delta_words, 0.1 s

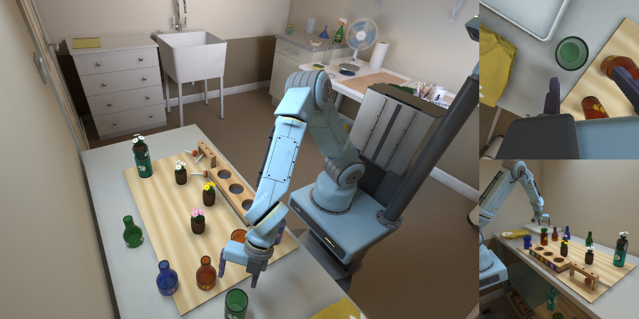R 67 625 308, -9 94 -33, -96 0 28, 72. Base. Camera 762, 4 62 78, 100 -6 0

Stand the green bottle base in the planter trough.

R left 2 down 11 near 13 tipaway 0
